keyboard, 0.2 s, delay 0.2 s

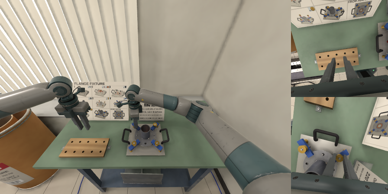R -65 539 428, 0 100 0, -11 0 99, 26. L -340 453 341, 0 100 0, 100 0 0, 29. Base. Head 0 35. Camera 749, 0 58 81, 100 0 0

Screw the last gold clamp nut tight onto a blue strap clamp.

R> q23 z10
